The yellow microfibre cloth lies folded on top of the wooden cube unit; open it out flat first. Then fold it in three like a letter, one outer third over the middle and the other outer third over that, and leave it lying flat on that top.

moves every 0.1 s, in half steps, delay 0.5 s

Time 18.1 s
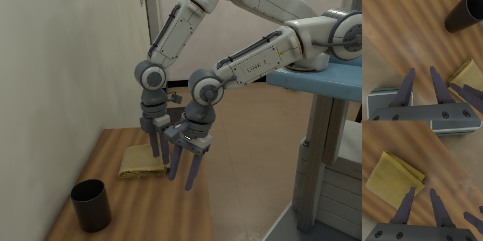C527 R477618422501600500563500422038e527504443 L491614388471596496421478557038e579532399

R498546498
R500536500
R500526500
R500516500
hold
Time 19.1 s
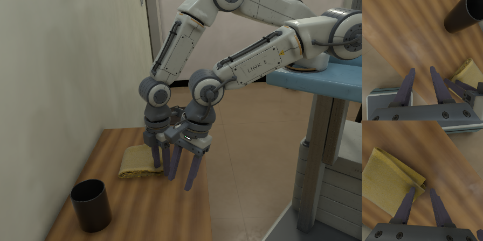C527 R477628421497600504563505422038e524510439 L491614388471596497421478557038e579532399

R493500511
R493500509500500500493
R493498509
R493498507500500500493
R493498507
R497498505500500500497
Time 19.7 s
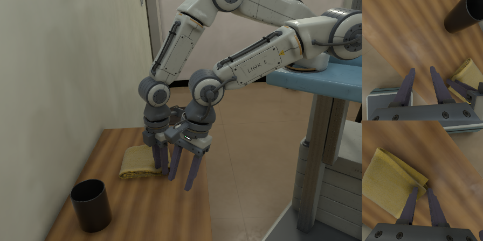C527 R476628422497600504563506422025e524510440 L491614388471596497421478557038e579532399

hold
R500500500500500500497
hold
R500500500
hold
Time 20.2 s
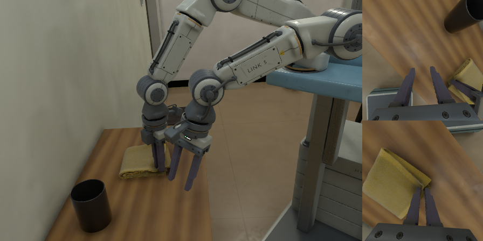C527 R475627424497600504563505422011e523511441 L491614388471596497421478557038e579532399

R493488507494508501500 L499500508498502502500
R480466519484522502504 L495504521497506505500
R466446535472538504500 L492506544493510507500
R456438548462552503500 L489510564491514511500
R449448555456560502500 L485514585488518514500
R445466558453564498500 L480516604484522518500
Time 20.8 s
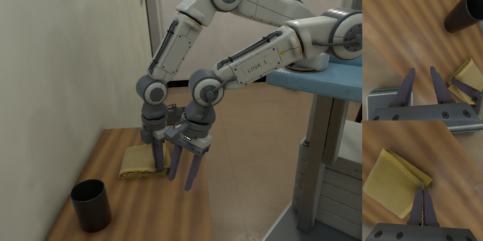C527 R475627424497600504563506422003e523510441 L491614388471596497421478557038e579532399

R447484556453562494500 L478520616481524521500
R450494551456556492500 L476520622479526521500
R455498542463546493500 L478518620479524521500
R464498535469538492500 L481516610480522519500
R475498524477526495500 L485514583486516514500
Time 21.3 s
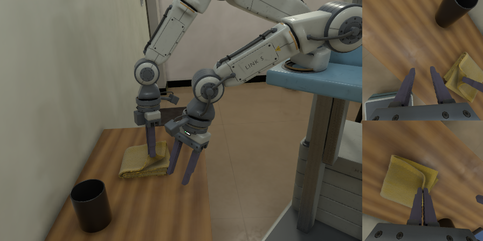C527 R468618431494599487540491409003e523504453 L489615397465594495426476563038e579529404

L491508550491510509500
R495500505
hold
hold
hold
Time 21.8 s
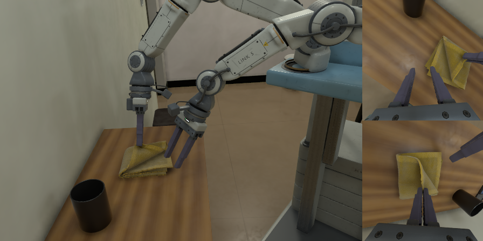C527 R459616441489592462504462407003e519507467 L484619421451586489442477578038e580530419

L494524497
L487546494
L487558494
L491546495500500500500
L498526498
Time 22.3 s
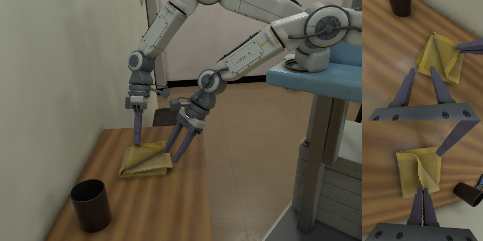C527 R457616443487590458498457410003e518509470 L483620427447584488446478581038e580532423

L500512500
hold
hold
L497502505500500500493
L495502507
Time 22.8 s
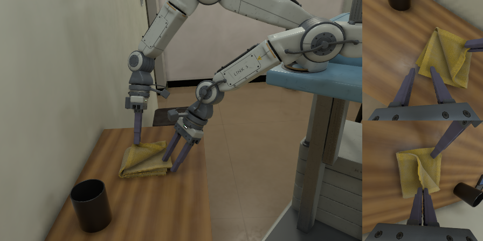C527 R457616443487590458498457410003e518509470 L481628427447584487446478581038e579540423

L491500509500500500493
L493500509
L493496509500500500493
L493496511
L493498509500500500493
L493498509
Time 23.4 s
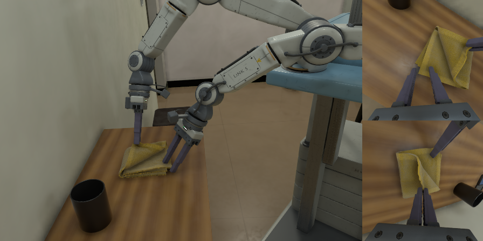C527 R457616443487590458498457410003e518509470 L481629427447584487446479581031e579542423

L497498506500500500496
L499498504
L500500502500500500497
L500500500
hold
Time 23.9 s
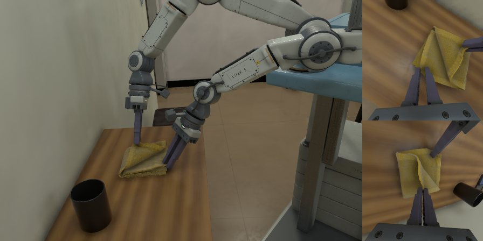C527 R457616443487590458498457410003e518509470 L479628429448584487446479581011e579545424

hold
R498476512502504498500 L508472511518482500500
R493452525503506495500 L517444522534464499504
R489426540505508493500 L527412535552444499500
R486416546505508493500 L536400540560432496500
R486414548507508493500 L536396543564426493500
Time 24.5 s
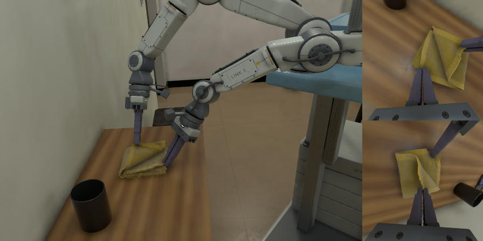C527 R457616443487590458498457410003e518509470 L479628430448584487446479581002e579547424

R486412548507508493500 L538394545563424489500
R486414548507508493500 L538398545563424487500
R487416550507508493500 L536398543561422486500
R487418550507508493500 L536400543560422484500
R486418548507508493500 L536402543558422480500
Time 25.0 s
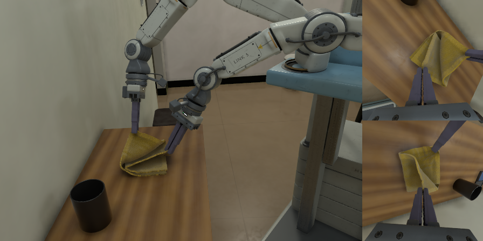C527 R456607448489591460493459409003e521504472 L482617434450586494428462558002e580533424

R487420550507510493500 L538404543558422478500
R486422548507510493500 L536404543557422474500
R486426548507510493500 L536406543555420472500
R484426549505508495500 L537408545554420470500
R485430551505508495500 L537412545552420469500
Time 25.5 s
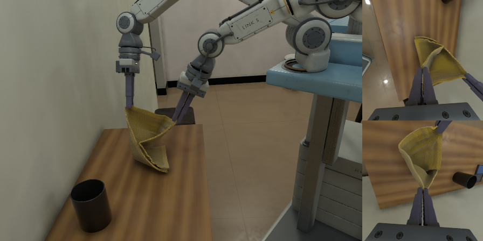C527 R453589458491593465486464408003e525499475 L490596443456590508410457493002e585515424

R486432548507508495500 L536414543550424467500
R488440544507508495500 L531424538544432468500
R491450536505508495500 L527436533536442471500
R495468523 L519460522524462481500
L510478511513480490500
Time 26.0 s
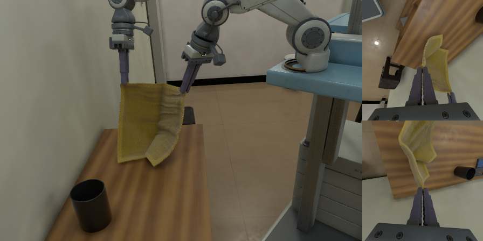C527 R450573468493595470479469407003e526498478 L497577452464591522427487433002e591504423

L503494504505494495500
L500500500
hold
hold
hold
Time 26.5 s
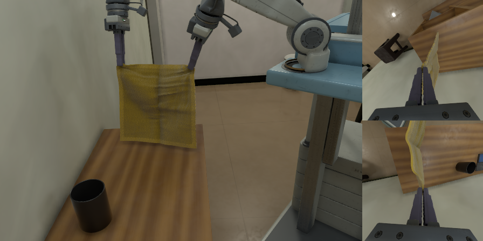C527 R447562476495596474473474407003e523502481 L503562460470589533465522409002e594499423

hold
hold
hold
hold
hold
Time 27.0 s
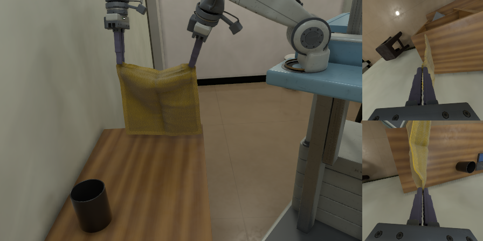C527 R447561477495597474473474407003e523502481 L504561460471589535468525409002e594499422

hold
hold
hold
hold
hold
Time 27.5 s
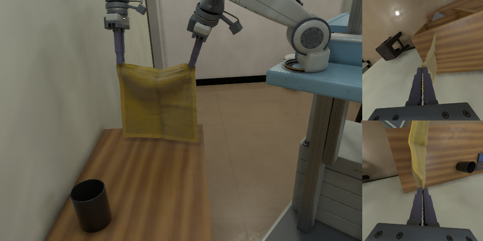C527 R447561477495596474473474407003e523502481 L504561460471589534468525409002e594499422

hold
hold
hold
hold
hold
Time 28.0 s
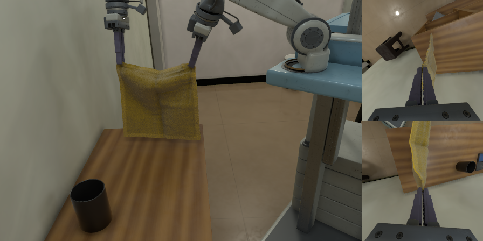C527 R447561477495596474473474407003e523502481 L504561460471589534468525409002e594499422

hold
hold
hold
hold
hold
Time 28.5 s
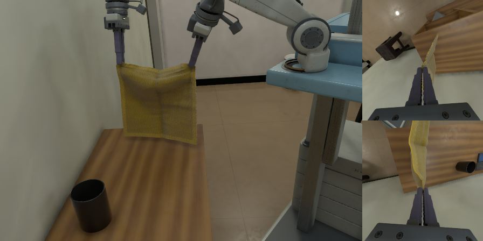C527 R447561477495596474473474407003e523502481 L504561460471589534468525409002e594499422

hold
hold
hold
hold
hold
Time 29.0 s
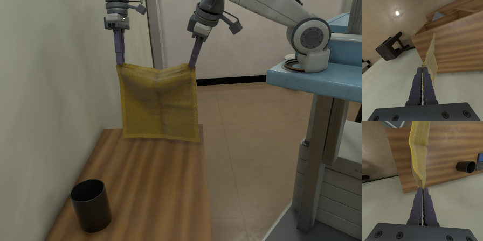C527 R447561477495596474473474407003e523502481 L504561460471589534468525409002e594499422

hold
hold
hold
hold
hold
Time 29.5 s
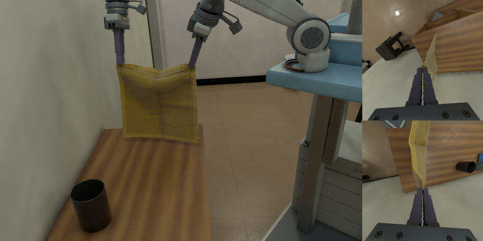C527 R447561477495596474473474407003e523502481 L504561460471589534468525409002e594499422

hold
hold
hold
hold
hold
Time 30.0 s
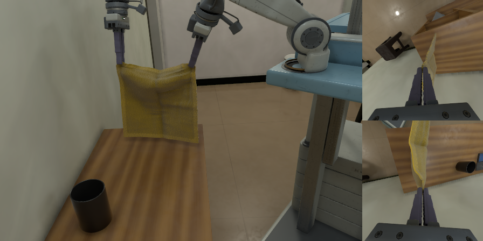C527 R447561477495596474473474407003e523502481 L504561460471589534468525409002e594499422

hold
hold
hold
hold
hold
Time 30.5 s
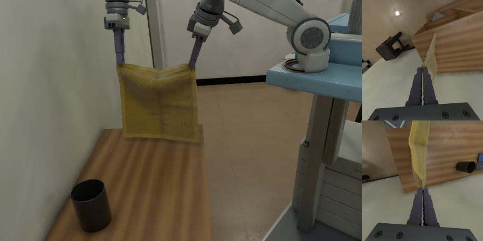C527 R447561477495596474473474407003e523502481 L504561460471589534468525409002e594499422

R500502500 L500502498
R497518494502504498500 L499518492500498500500
R496540484502508498500 L496540482498498498500
R489568465503514495500 L491568465495496495500
R485584448503518495500 L485586450495496493500
R480594430505522493500 L480596430493494491500
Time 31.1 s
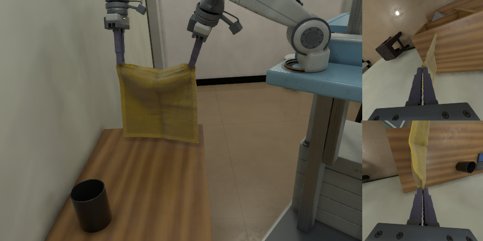C527 R447561477495596474473474407003e523502481 L504561460471589534468525409002e594499422

R477596418505526493500 L476596416490494489500
R473592409505528493500 L473592407490492489500
R473588403505528493500 L472588401490492489500
R470584399505530493500 L470586399491492491500
R470586399503530495500 L472586397489492493500
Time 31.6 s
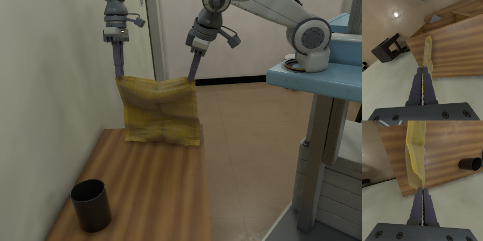C527 R446570472495597476467476409003e522504479 L503570456472590532470524408002e592502421

R470588401504534497500 L472588401490490497500
R473590403502536502500 L473590403490490501500
R473590405501542508500 L473592403489488506500
R473592405500544512500 L471592403485486510500
R473590405496544517500 L471590403484486512500
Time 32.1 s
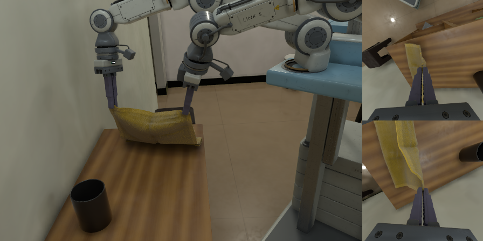C527 R440591452497598481447482417003e515515468 L496591435478594525477520405002e583516415

R473590405495544519500 L473588403482486515500
R473584407493540521500 L473584407480486517500
R474574413491534521500 L476574412480486517500
R478560426491526519500 L478560426482490517500
R482544444492520515500 L482544442486492512500
